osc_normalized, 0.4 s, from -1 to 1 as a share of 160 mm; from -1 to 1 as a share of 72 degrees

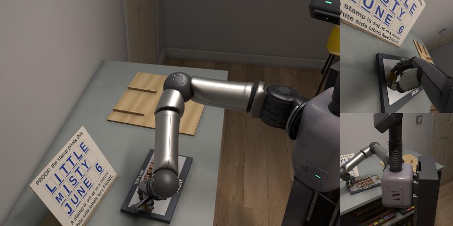R 427 -300 35, 0 0 -100, -26 -97 0, 21, tips 12 22 104, 20 56 105, 5 56 105, -8 36 47. Base. Camera 857 315 935, -51 -61 -61, -77 64 0

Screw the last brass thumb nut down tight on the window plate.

[0.008, 0.012, 0.000, 0.003, 0.000, 0.264, 0.23, -0.002, -0.035, 0.001, 0.000, 0.031, 0.001, 0.000, 0.030, 0.001, 0.000, 0.000, 0.000, 0.000, 0.000, 0.000]
